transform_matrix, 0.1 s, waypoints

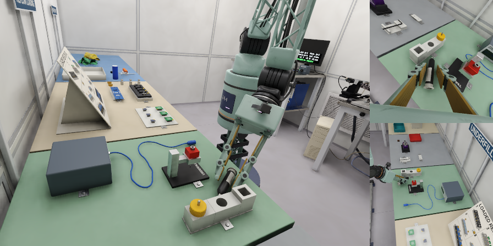R 562 579 33, 61 32 -72, 58 -80 14, 39. Camera 897 906 394, -43 -80 -42, -90 43 10
matrix: 0.537 0.581 0.612 0.562 0.505 -0.802 0.318 0.579 0.675 0.138 -0.724 0.033; gripper: 0.039

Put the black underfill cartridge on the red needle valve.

matrix: 0.537 0.581 0.611 0.562 0.505 -0.802 0.318 0.579 0.675 0.138 -0.725 0.033; gripper: 0.020
